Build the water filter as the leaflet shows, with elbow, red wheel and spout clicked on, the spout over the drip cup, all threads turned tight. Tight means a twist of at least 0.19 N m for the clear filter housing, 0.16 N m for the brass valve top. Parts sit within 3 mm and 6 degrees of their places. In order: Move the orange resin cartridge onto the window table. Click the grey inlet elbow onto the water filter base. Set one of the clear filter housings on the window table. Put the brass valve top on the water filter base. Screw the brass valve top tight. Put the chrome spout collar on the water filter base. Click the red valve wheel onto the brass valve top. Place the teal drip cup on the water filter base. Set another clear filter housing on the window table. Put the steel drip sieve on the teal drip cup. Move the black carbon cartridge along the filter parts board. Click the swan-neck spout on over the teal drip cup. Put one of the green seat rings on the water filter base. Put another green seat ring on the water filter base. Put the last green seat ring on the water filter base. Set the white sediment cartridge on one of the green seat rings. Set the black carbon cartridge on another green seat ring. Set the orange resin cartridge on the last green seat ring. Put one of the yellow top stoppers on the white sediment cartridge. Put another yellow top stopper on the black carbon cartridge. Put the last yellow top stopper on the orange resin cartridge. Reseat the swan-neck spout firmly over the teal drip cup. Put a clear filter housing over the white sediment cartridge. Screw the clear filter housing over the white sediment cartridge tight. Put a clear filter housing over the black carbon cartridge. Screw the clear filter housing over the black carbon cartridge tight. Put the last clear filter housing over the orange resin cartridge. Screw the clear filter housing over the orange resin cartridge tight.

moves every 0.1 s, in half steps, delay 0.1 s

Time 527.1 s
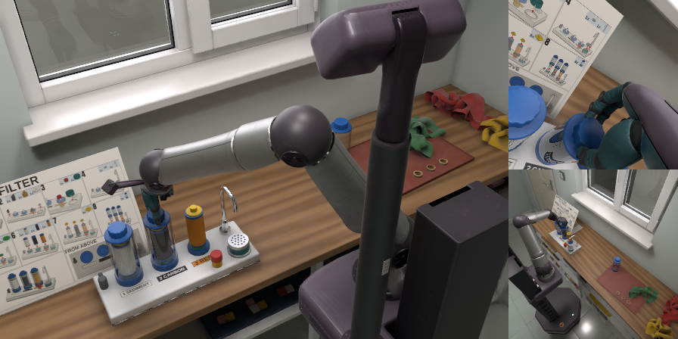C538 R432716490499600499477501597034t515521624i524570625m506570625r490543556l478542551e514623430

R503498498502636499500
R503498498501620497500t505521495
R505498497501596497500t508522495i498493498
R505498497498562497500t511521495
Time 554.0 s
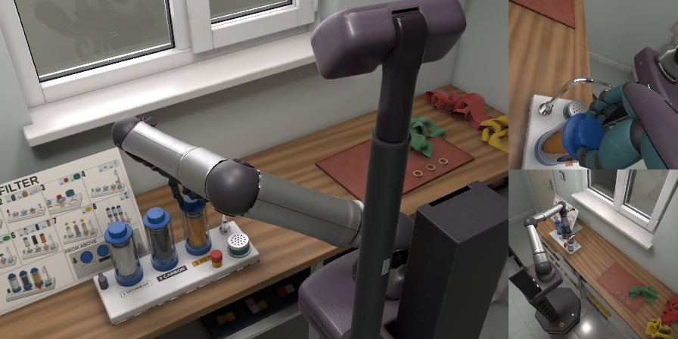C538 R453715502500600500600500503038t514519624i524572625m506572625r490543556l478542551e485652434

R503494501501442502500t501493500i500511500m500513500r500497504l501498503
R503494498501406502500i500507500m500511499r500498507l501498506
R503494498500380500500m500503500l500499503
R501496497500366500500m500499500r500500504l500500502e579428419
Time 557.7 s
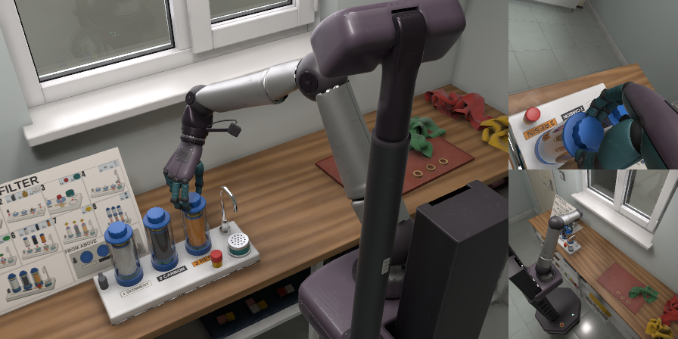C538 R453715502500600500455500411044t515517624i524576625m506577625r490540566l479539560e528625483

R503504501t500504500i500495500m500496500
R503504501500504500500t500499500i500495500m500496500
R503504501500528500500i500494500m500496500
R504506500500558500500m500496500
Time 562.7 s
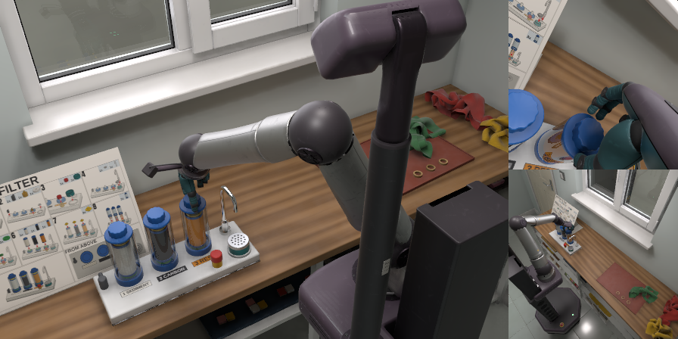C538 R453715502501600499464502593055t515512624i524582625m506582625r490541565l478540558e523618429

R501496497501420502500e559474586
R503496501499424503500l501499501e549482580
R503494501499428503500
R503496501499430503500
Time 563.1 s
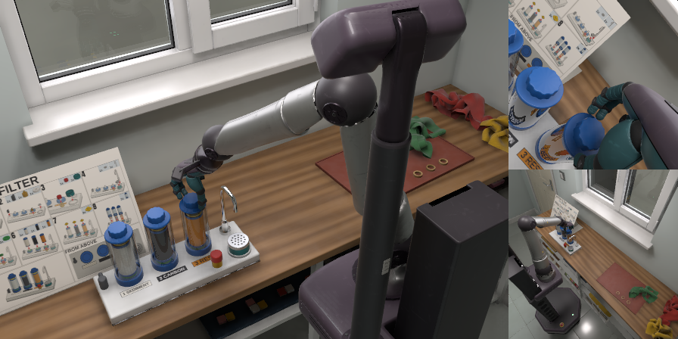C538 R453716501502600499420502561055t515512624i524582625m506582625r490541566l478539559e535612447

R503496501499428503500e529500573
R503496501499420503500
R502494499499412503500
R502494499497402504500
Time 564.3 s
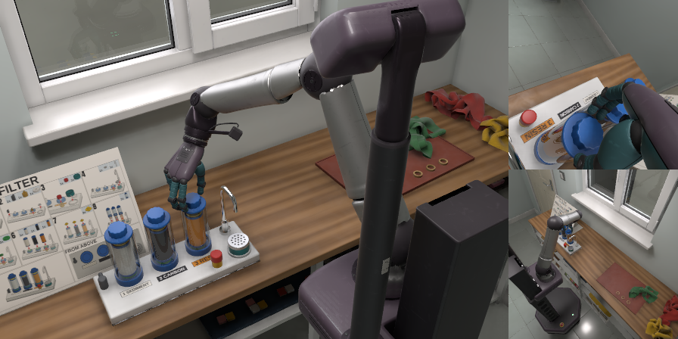C538 R453715502500600500453500412055t515512624i524582625m506582625r490541566l479539559e528626483

hold
hold
hold
R503500501t500505500i500495500m500495500
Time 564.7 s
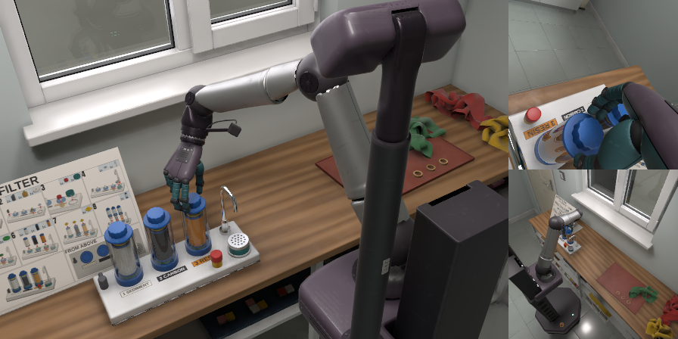C538 R453715502500600500456500410055t515512624i524582625m506582625r490541566l479539559e528626483

R503502501
Rt500505500i500495500m500495500
R503502498t500504500i500495500m500495500
R503502498t500504500m500495500
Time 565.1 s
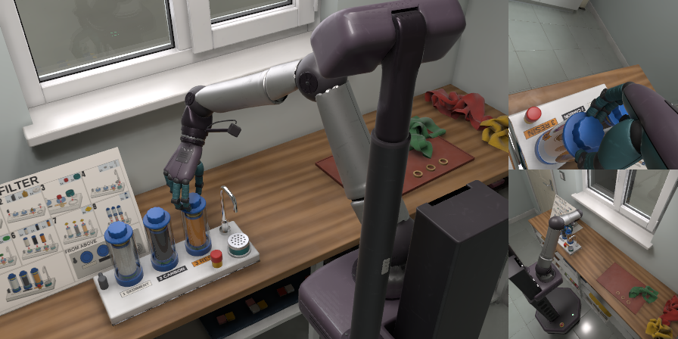C538 R453715502500600500456500410043t515517624i523576625m506576625r490541566l479539559e528626484

R503502498t500504500i500496500m500495500
R503504501t500504500i500496500m500495500
R503504501500504500500t500499500m500495500
R503504501500528500500i500499500m500500501
R503504501500558500500t500507499i500499500m500498499
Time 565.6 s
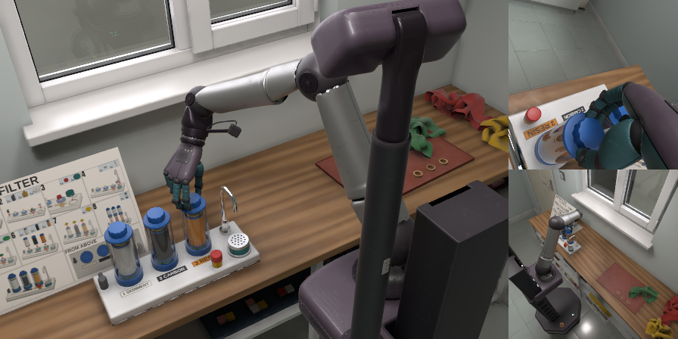C538 R453715501500600500455500411039t515518625i524571625m506572625r490541566l479539559e528625483

R503504501500594500500t500510499i500498500m500498499r500500498l500500498
R503504501500620500500m500497499r500500497
R502506499500634500500l500500497
R502506499500636500500t501510498i499497499m500496499r500500497l500501498
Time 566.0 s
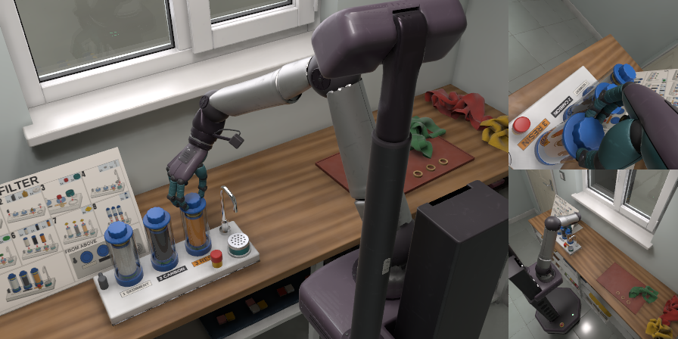C538 R453715502500600500421500439038t515519625i524572625m507572625r490541564l479539558e534620477

R503506501500624500500t501511498i499496499m500495499l500501498
R503506501500608500500t502512498r500501498l500501498
R504506500502594499500t502513498i499495500r500501498l500501498
R504506500503584501500t502514498m499494499r500501498l500501498
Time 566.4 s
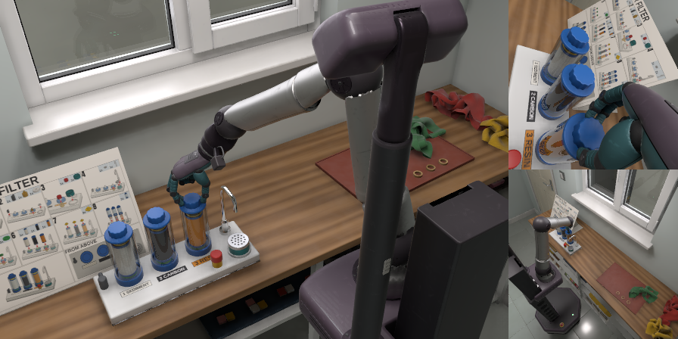C538 R453716502501600499400501509036t514520624i524571625m507571625r490541561l478540555e539613462

R503506498503574501500t501515497i499494499r499501498l500501498
R502506499500568500500t501516497i499493499m499493498r499501498
R502506499500566500500t502517496i499492498m500492497r500501498l500500498e457508423
R502506499500570500500e451514420
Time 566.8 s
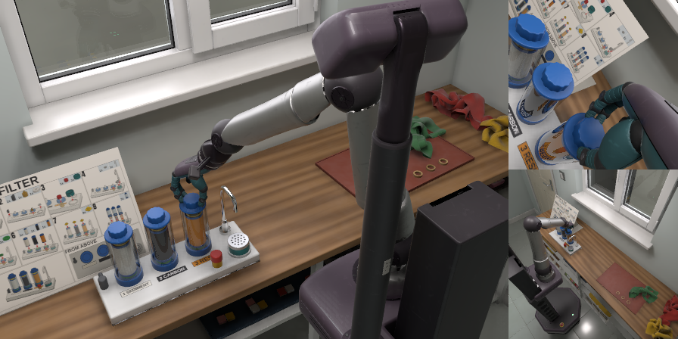C538 R453716502500600499415500552035t514521624i524571625m506571625r490542559l478541553e536612449

R503506501502576499500m500492498r500501498l500500498
R503504501502582499500e433532405
R503504501502590499500
R503504501502606499500
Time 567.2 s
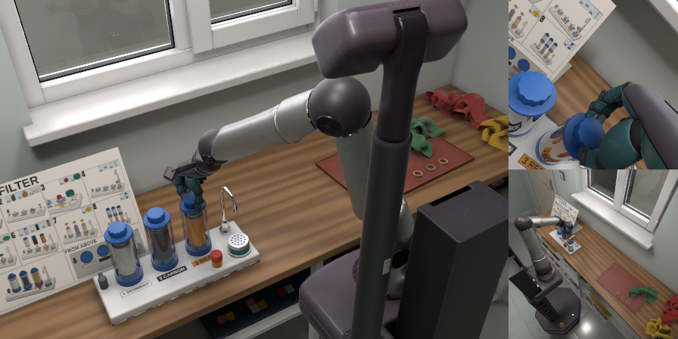C538 R453716502500600499444501583035t514521624i524570625m506570625r490543556l478541551e528615435

R503504501502624499500
R503504501502636499500
R503502501502640499500
R503504501502640499500
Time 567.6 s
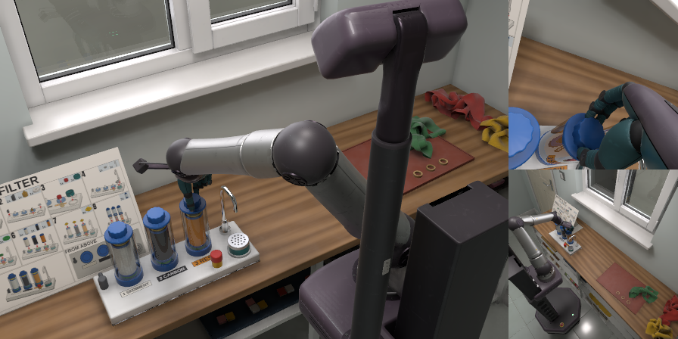C538 R453716502499600499509501600035t514520624i524570625m506570625r490543556l478541551e512627419

R502504499501640497500
R502504499499640498500
R502504499499634498500
R503504501499612498500
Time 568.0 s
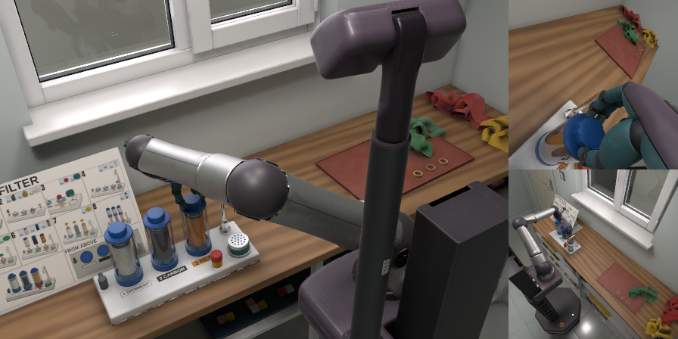C538 R453716502499600500579500561034t513521624i524570625m506570625r490543556l478541551e494643421

R502504499499584498500
R502504499500550500500
hold
hold
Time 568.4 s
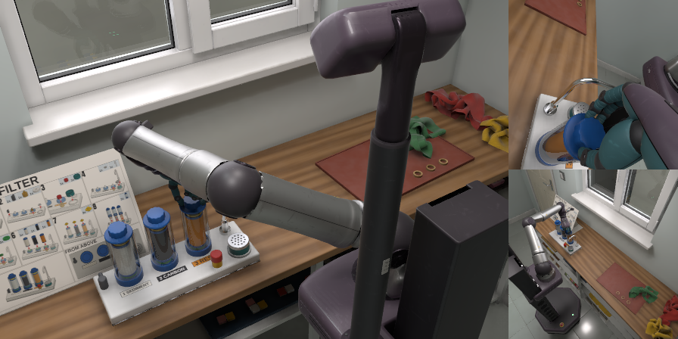C538 R453716502500600501600500509034t513521624i524570625m506571625r490543556l478541551e485652433

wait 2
R503502501t503511498i499495499m500494498
Rt501503500i500499500m500499500
R503500501t500498500i500502500m500502500
R502498499500496500500t500496500i500504500m500504500
R500496500500472500500t500494500i500507500m500508500r500500501l500500501
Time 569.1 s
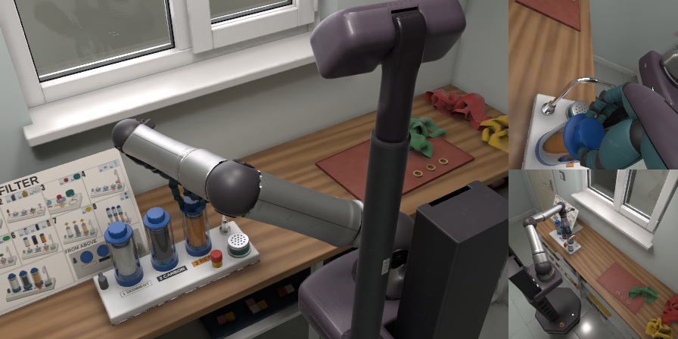C538 R453716502500600501600500507036t513520624i524571625m506571625r490543556l478541551e485652433

R502494499500442500500t501491500i500509500m500511500r500498503l501499503
R503494498500408500500t502494500m500511500r500499503l501497504e542460431
R503494498500382500500m500504500r500498506l501498505
R502496499500368500500t501500500r500499504
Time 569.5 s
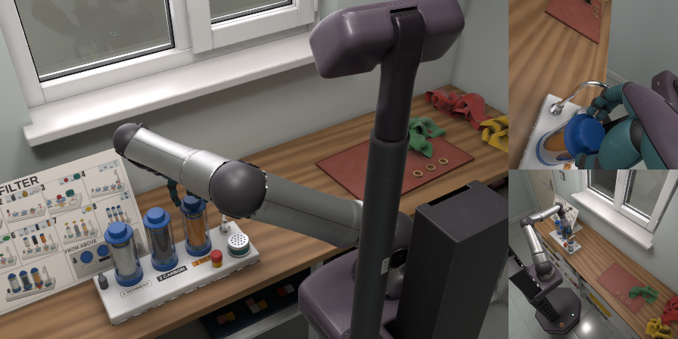C538 R453716502499600500591501543056t514511624i524581625m506584625r490542559l478539554e492645424

R502496499500362500500
R501498497502360499500m500499500r500500502l500500502
R503498496502360499500r500500502
R503500496503360501500r500500502
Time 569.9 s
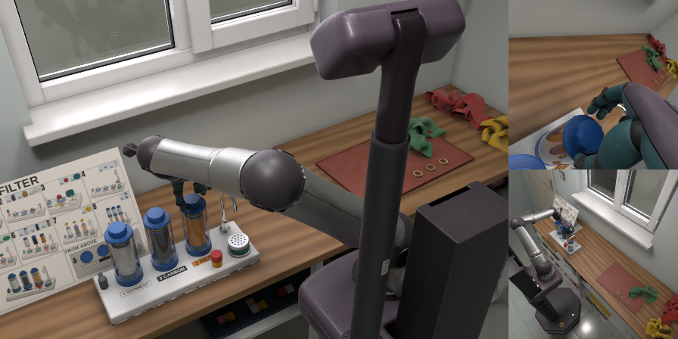C538 R453715502500600499541501591055t515512624i524581625m506583625r490541563l478539557e504634418

R503502496501364502500r500500502l501500502
R503500496501380502500
R501498497501396502500r500499501
R501496497501410502500e572458595
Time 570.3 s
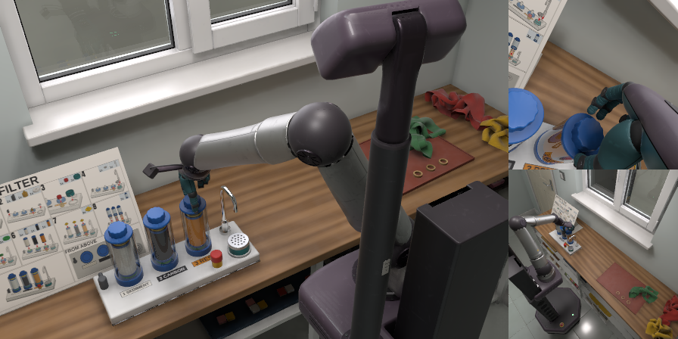C538 R453716502501600499464502593055t515512624i524581625m506582625r490541566l479539559e523618428

R502496499499418503500e560470590
R502494499499426503500
R503494501500430504500e543488577
R503494501502432503500
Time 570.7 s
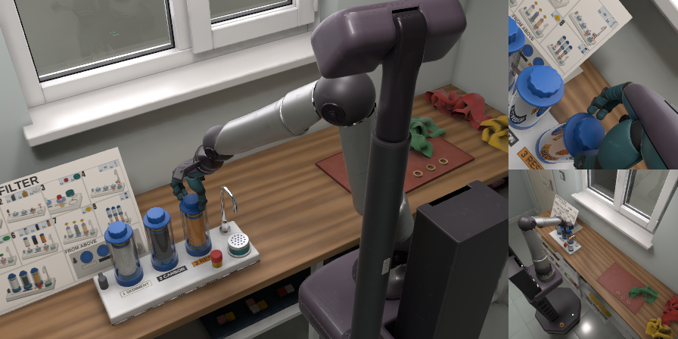C538 R453716501502600499423502564055t515512624i524581625m506582625r490540566l479539560e533613444

R504496500501428502500
R502496499499420503500e519506572
R502496499497412504500
R500496500497400504500
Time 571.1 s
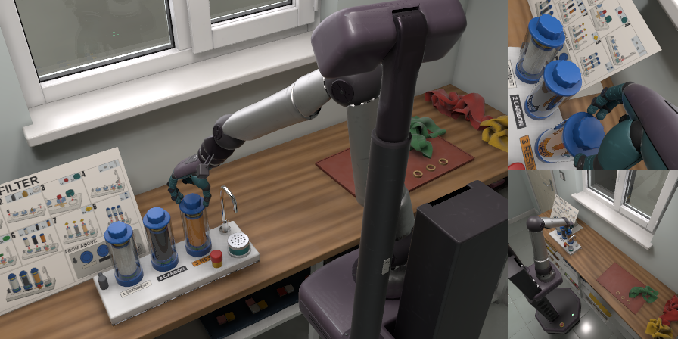C538 R453716502502600500404502527055t515512624i524581625m506582625r490540566l479539560e538612456

R502496499497384502500
R502496499498372501500
R504496500497364502500
R505498502497374502500
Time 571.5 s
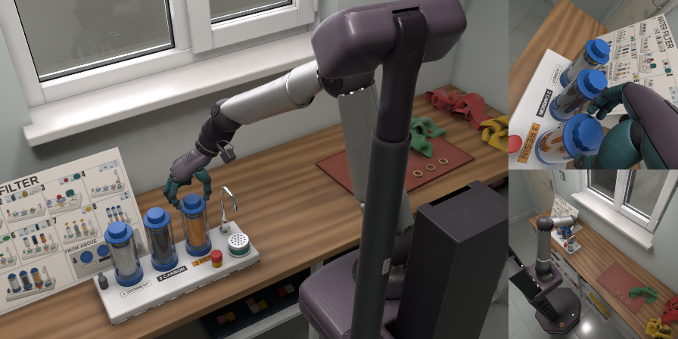C538 R453716501501600501407501463055t515512624i524581625m506582625r490540566l479539560e536616470

R506498503498396501500
R505498502497428499500
R504498500499460498500
hold
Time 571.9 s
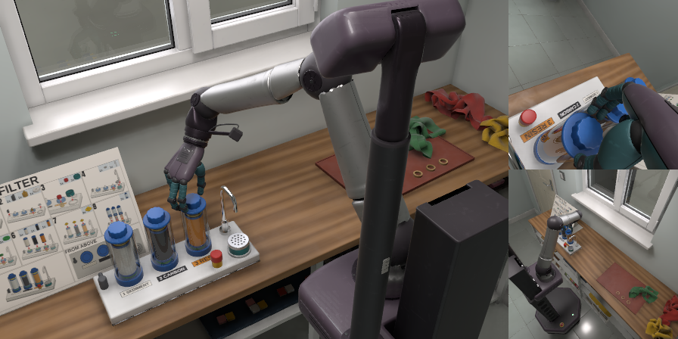C538 R453715502500600501448500414055t515512624i524581625m506582625r490540566l479539560e529624482

hold
hold
Rt500505500i500495500m500495500
R502502499
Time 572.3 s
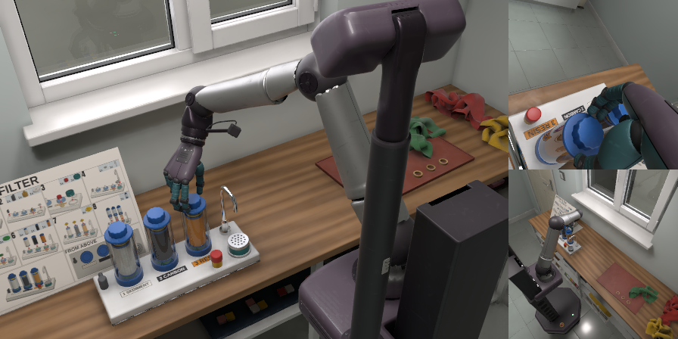C538 R453715502501600500455500411055t515512624i524581625m506582625r490540566l479539560e528626483

Rt500505500i500495500
R503502498t500504500i500496500m501495500
R503502498t500504500i500496500
R504502500i500496500m500495500
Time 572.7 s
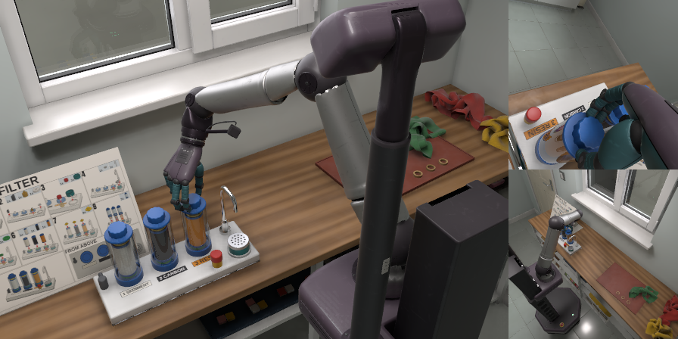C538 R453716502501600500455500411043t515518624i524575625m506576625r490540566l479539560e527626484

R504504500t500504500i500496500m500495500
R503504501500504500500t500499500i500496500
R503504501500528500500i500496500m500495500e507488484
R503504501500556500500i500501500m500495500
R503504501500590500500
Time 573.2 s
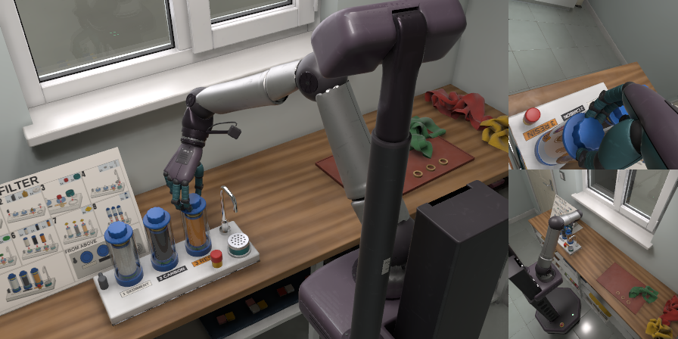C538 R453716501500600500451500413038t515518624i524571625m507572625r490540566l479539560e528625483

R503504501500614500500m500495500
R505504502500630500500
R505506502502632499500t500505500i500499500m500499500
R507506501502622499500t501514498i499494499m499496498r500501498l500501498
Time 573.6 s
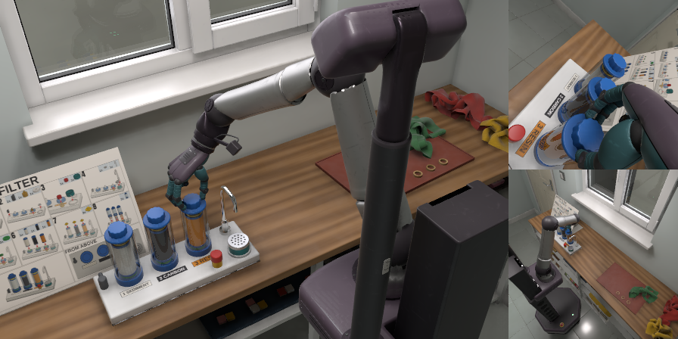C538 R452716501500600500411500455039t515516624i524572625m507569625r490540566l479539560e535618473

R507506501502610499500t502521496i499490498m499492497r500500497l500500497
R507506501500598500500t503523495i498489498m499490497l501500497
R505506502500586500500i498487497m500489497r500500497l501500497
R504506500500576500500i499490498m500488496r500500497
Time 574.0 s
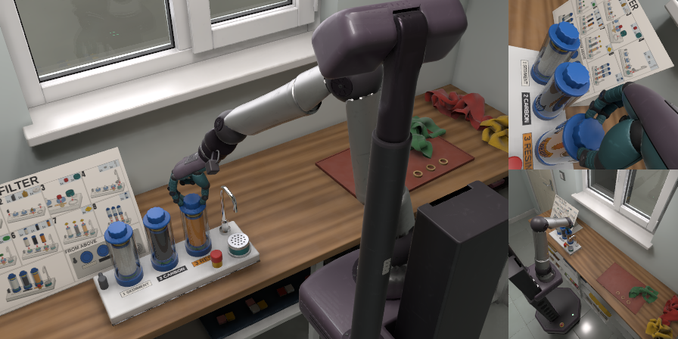C538 R453716502500600500402501521035t514520624i524570625m506570625r490540563l479539557e539613459

R502506499502570499500l500500498
R503506498502568499500t502521495r500500497l500500498e457508419
R503506498502572499500e452516414
R503506498500576500500r500501497l500501498
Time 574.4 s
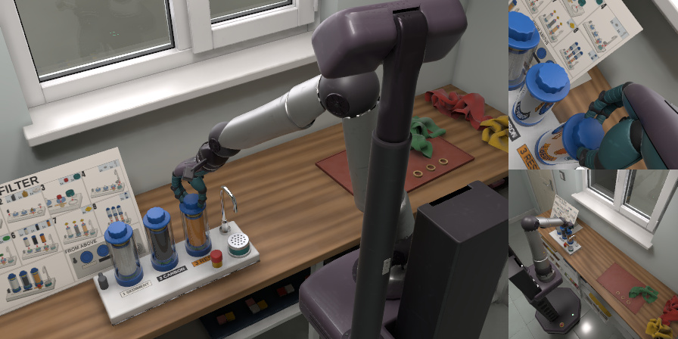C538 R453716502500600499420501560034t514520624i524569625m506569625r490540560l479539554e534613445

R503504501502580499500
R503504501502594499500
R503504501502612499500m499489497r499501499l500501499
R502504499502626499500
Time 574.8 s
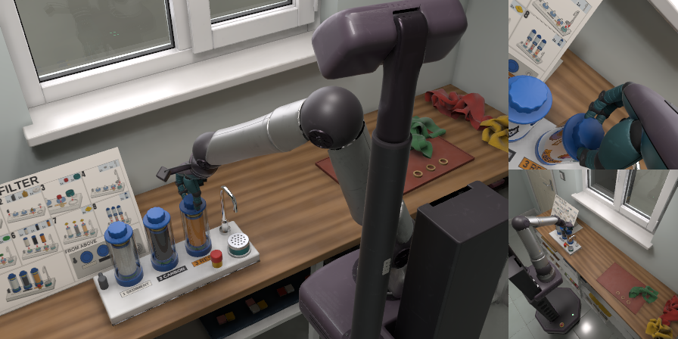C538 R453716502500600499456501590034t514520624i524569625m507569625r490541558l479540552e524618429

R502504499502632499500
R502502499502634499500t504522495r500501499l500501499
R502502499502634499500
R502504499502620499500
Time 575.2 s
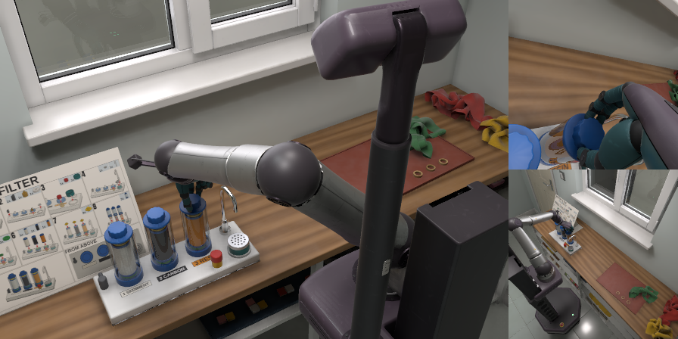C538 R453716502499600499529501596034t514520624i524569625m506569625r490542557l478541552e506633415

R502504499500598500500
R503504498500564500500
R503504498499534498500t510521495i498492498m500487496r500501499
hold
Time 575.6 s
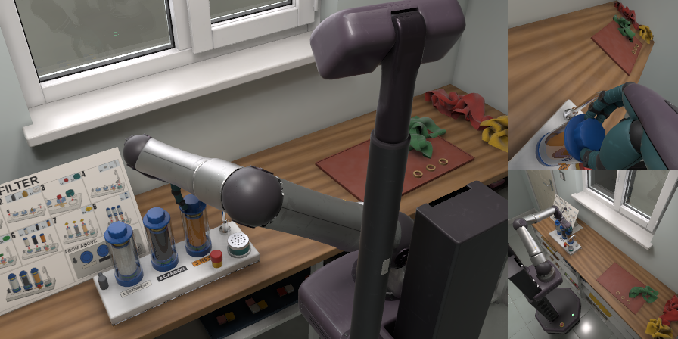C538 R453716502500600501578500563033t509521624i524568625m506570625r490542556l478542551e493646419

R503502496498506501500t513521495
hold
Rt514522495
R501502497500508500500
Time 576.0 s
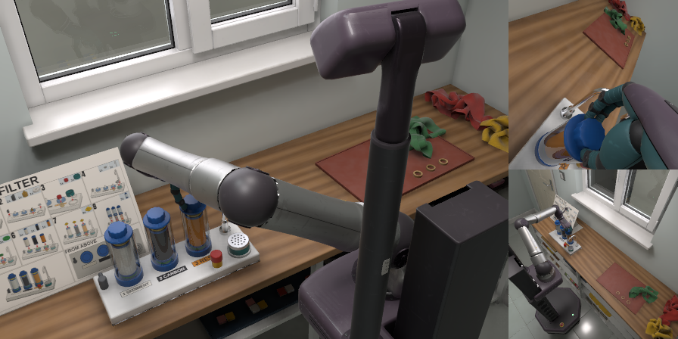C538 R453716502500600500581500559033t510521624i524568625m507570625r490543556l478542551e492646421

R502502499500520500500
R502502499500534500500t514522495m498487496
R502502499501540502500
R502504499501538502500
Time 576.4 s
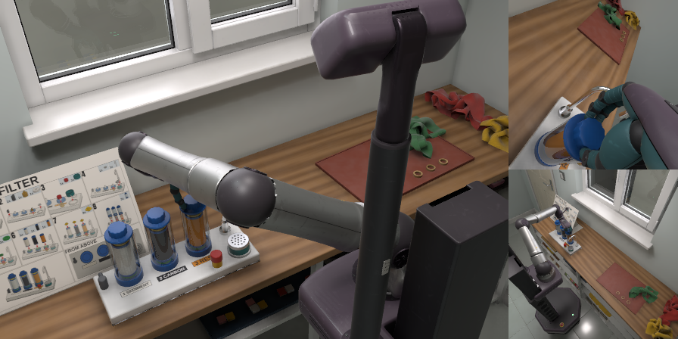C538 R453716502500600500586500552033t510521624i524568625m507570625r490543556l478542551e490648422

R503504498498526501500t516522495m498486495
R503504496498516501500
hold
hold
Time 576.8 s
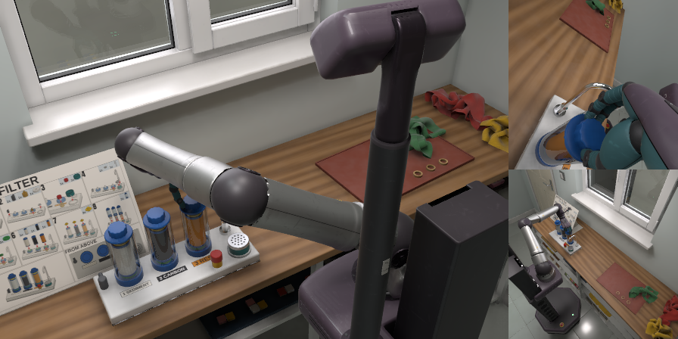C538 R453716502500600500592500539033t509521624i524568625m507571625r490543556l478542551e488650425

hold
R503502496500520500500
R503502498500534500500
R503502498500544500500i497491498
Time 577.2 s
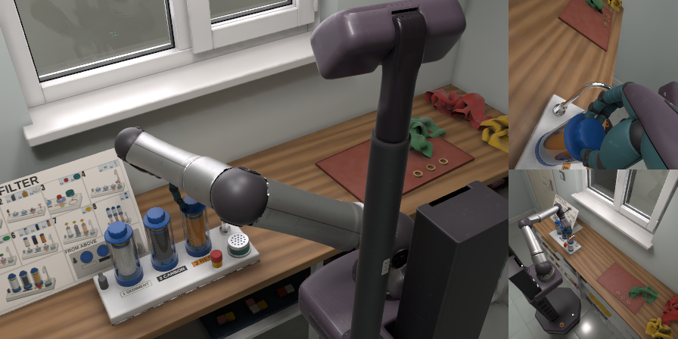C538 R453716502500600500593500536033t509521624i525568625m506570625r490543556l478542551e488650426

R502502499500542500500
R501502502501530502500
Ri497489497
hold
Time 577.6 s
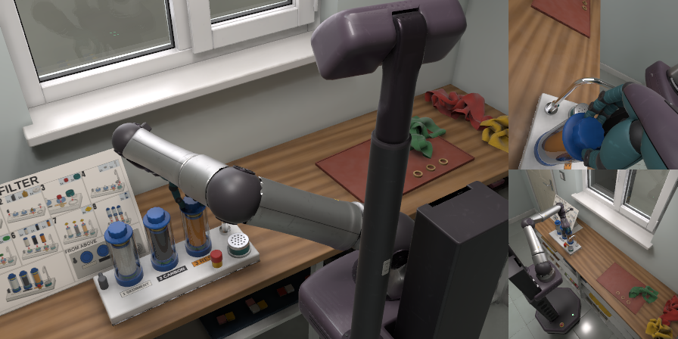C538 R453716502500600501599500516032t508522623i525569625m505570625r490543556l478542551e485653430

R501502502498506501500
hold
hold
hold
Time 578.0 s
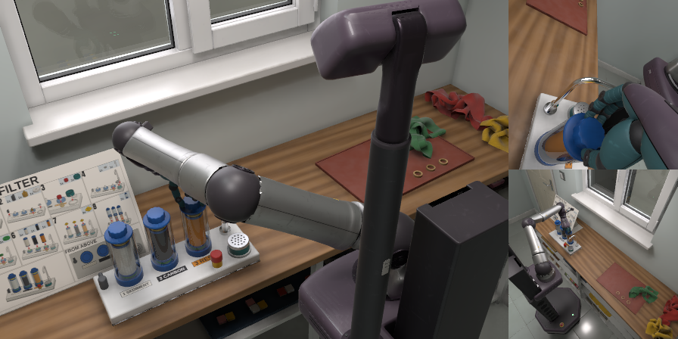C538 R453716502500600500599500514032t509522624i524569625m505570625r490543556l478542551e485653431

Rt509511499i498494499m500493498
Rt499500500i500500501m500499500
Rt500498500i500502500m500502500
Rt501496500i500504500m500504500
R502502499t503490500i500512500m500511500r500499502l500499501
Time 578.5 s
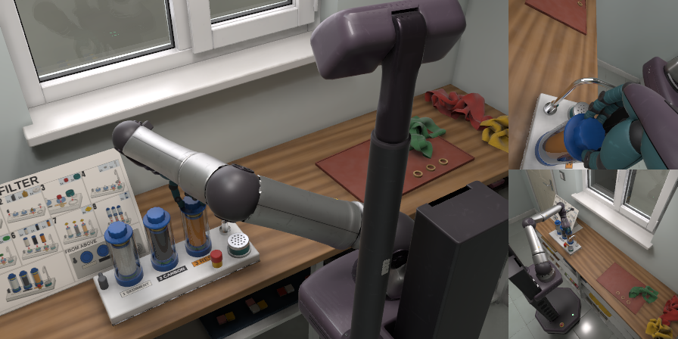C538 R453716502500600500599500513036t507520624i525570625m505572625r490543556l478542551e485653431

Rt505490500i499514500m501512500r500497503l501497503
Rt505494501i499514500m501512500r500498506l500499504
Rt504499501i499506500m502509500r500499504l500499503
Ri500499500m501503500r500500503l500501504
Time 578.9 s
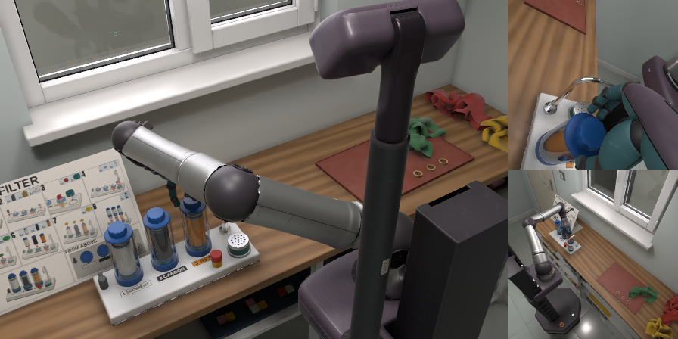C538 R453717502500600500599500513060t513511624i523585625m506585625r490540561l478540555e485653431

Rm500498500r500500502l501499504e508484509
Rm500496500r500500502l501499504e515468523
Ri500499500r500500502e521458534
Ri500499500r500500502e523458537
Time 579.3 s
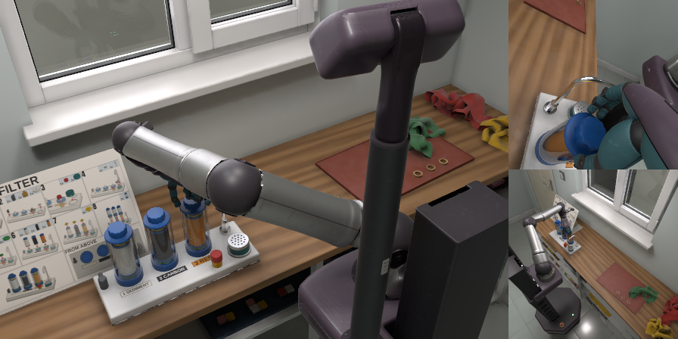C538 R453717502500600500599500513056t514511625i524583625m506583625r490540563l479539559e486651433

Rr500500502e523462537
R502496499t501494499i500506500m500505500r500500502e523466537
R502480499t501488499i500512500m500512500e521472529
R502460499t501489500
